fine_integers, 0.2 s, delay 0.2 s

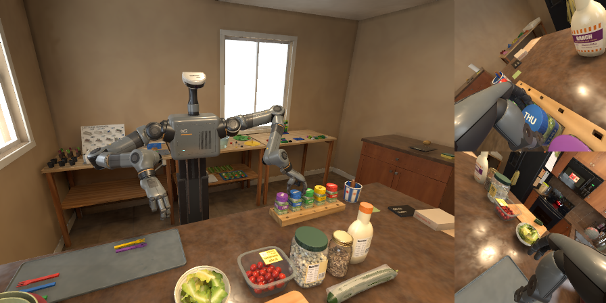R 520 -217 203, 1 1 -100, 94 35 1, 70, tips 17 3 124, 27 90 125, 6 90 125, -13 40 67. L 435 468 130, 1 0 -100, -30 -95 0, 49, tips 16 -12 124, 26 -77 124, 6 -77 124, -13 -41 59. Base. Camera 1308 -195 701, -90 29 -32, 30 95 1
52027,-21737,20334,17885,25823,188,7004,1722,339,12369,2747,8954,12461,560,9032,12455,-1311,4027,6654,43467,46760,12950,31020,-4740,101,4941,1614,-1152,12362,2633,-7742,12436,560,-7745,12435,-1332,-4070,5869,0,0,0

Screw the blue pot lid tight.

52045,-21635,20312,17888,25825,186,7033,1735,347,12372,2761,8940,12459,560,9051,12457,-1321,4026,6664,43488,46764,12927,30067,-8986,169,3463,1825,-3472,12050,2537,-6595,12265,560,-6609,12151,-1329,-4155,5713,-1,0,2
